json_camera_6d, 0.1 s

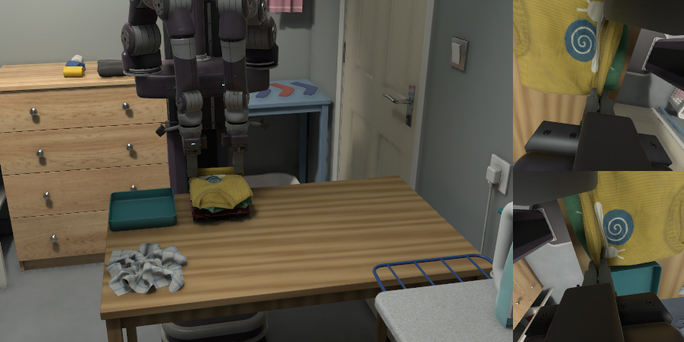R -194 2 1810, 0 92 39, 19 38 -90, 7. L -57 -7 1833, 0 92 38, -19 -37 91, 7. Base. Camera 792, -1 -92 -38
{"right": {"position": [-0.194, 0.002, 1.810], "rotation": [0.982, -0.073, 0.172, 0.187, 0.384, -0.904], "gripper": 0.007}, "left": {"position": [-0.057, -0.007, 1.833], "rotation": [-0.981, 0.078, -0.177, -0.193, -0.373, 0.907], "gripper": 0.007}, "base": [0.000, 0.000, 0.000]}

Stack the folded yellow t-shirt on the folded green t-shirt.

{"right": {"position": [-0.195, 0.002, 1.813], "rotation": [0.983, -0.071, 0.169, 0.183, 0.386, -0.904], "gripper": 0.004}, "left": {"position": [-0.058, -0.008, 1.835], "rotation": [-0.981, 0.078, -0.175, -0.192, -0.374, 0.907], "gripper": 0.007}, "base": [0.000, 0.000, 0.000]}
